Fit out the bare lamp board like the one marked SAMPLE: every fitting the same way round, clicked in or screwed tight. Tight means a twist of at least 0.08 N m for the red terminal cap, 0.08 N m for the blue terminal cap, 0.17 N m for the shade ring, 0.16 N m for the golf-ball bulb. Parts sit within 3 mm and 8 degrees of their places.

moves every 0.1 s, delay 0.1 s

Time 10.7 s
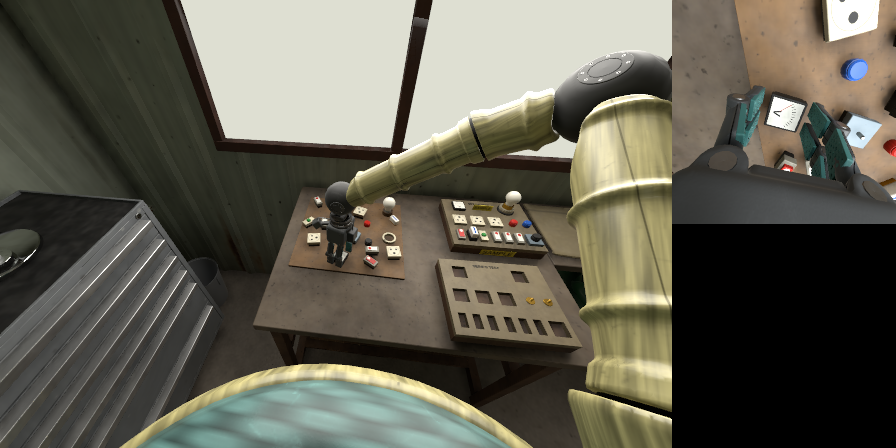C545 R503662378500600500547500588058e593532344

hold
hold
hold
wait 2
R500491500
R503481499
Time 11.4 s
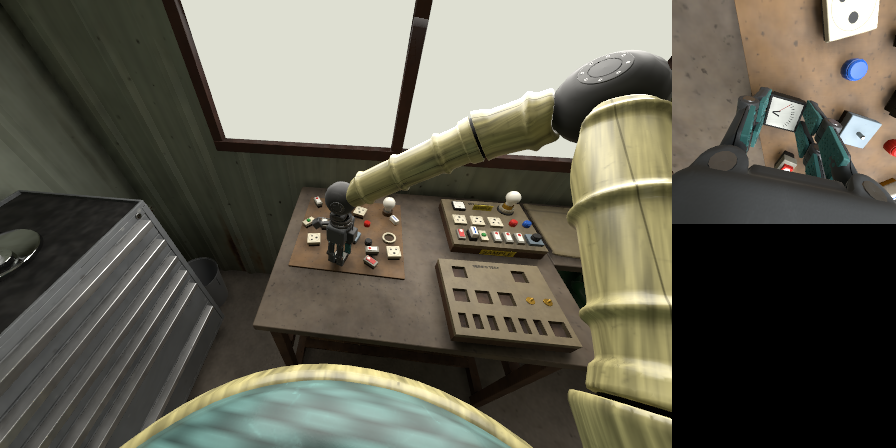C545 R503662378500600500547500588044e593532344

R515472497500498500500
R531471494500496500500
R547479491500495500500
R558491488499493500500
R562496488499492500500
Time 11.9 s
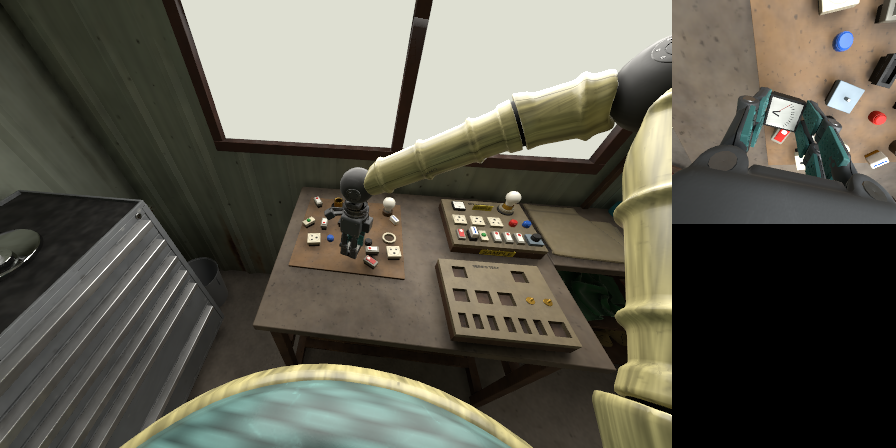C545 R516649376500600501543499590044e607524335

R563496488500492499500
R563495487500492499500
R563496487499492499500
R563496488499492499500
R563496488500492499500
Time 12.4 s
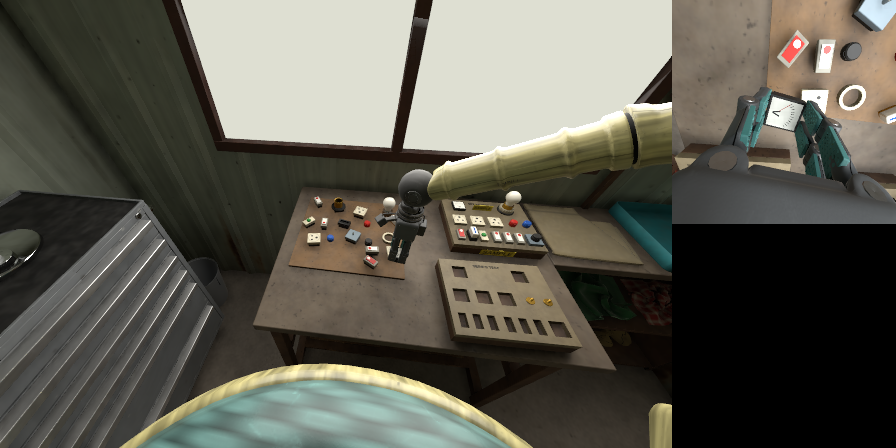C545 R550647369499600500528500596044e636524315

R563496488500492499500
R563496488500493499500
R560497488500493499500
R554499489499493499500
R537505493499495499500
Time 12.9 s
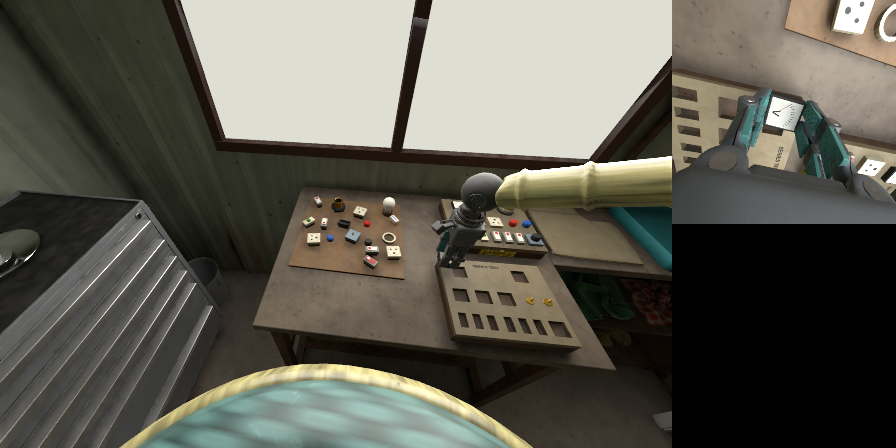C545 R587645362499600501513500599044e663530285

R518510497
R506508500500499498500
R502503500
hold
hold
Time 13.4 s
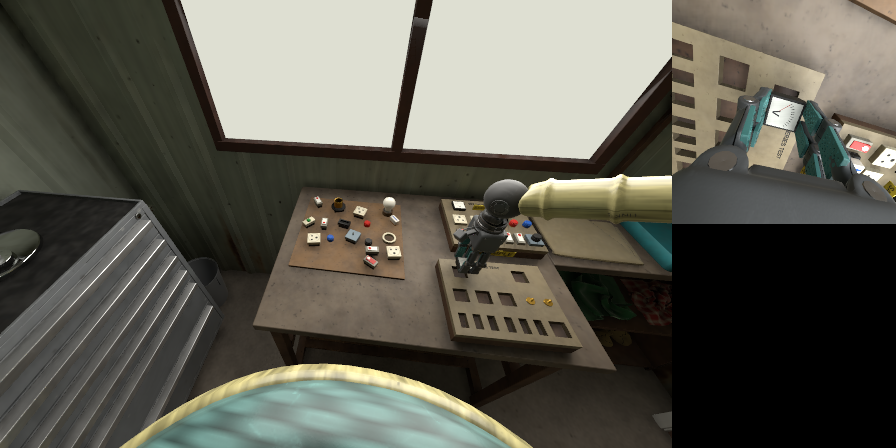C545 R595648361500600500509500600044e665532282

R497503500
R495506500500501500500
R496508500
R498508500
R500508500
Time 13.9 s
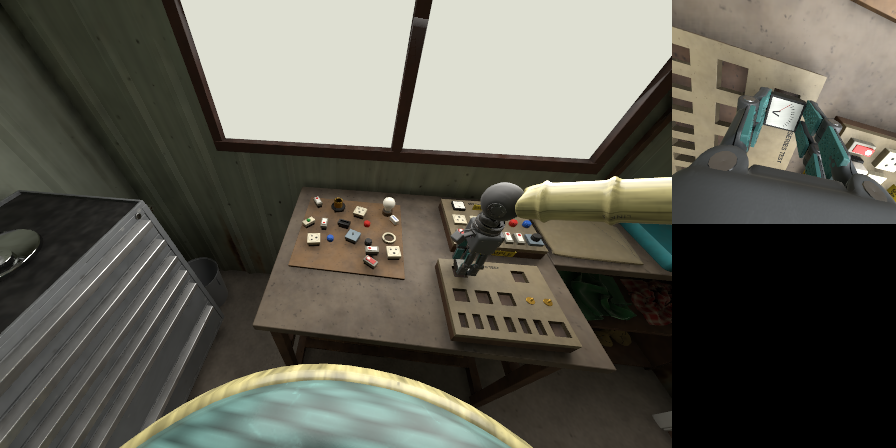C545 R594650361500600500510500600044e664533284

R500509500
R499512500
R499514500
R500514500
R500515500
